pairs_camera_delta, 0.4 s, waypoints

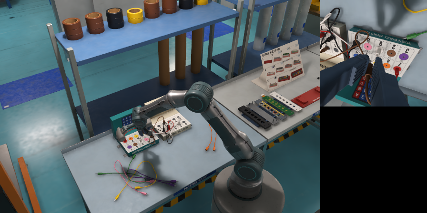R -106 158 1716, 0 44 90, -89 41 -20, 10. Base. Camera 1347, -3 -78 -63

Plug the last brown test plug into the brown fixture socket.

position x=-58 y=+41 z=+40 rotation rx=-2.6 ry=+1.9 rz=+16.1 grip=-10 | base forward=+0 left=+0 turn_left=+0.0
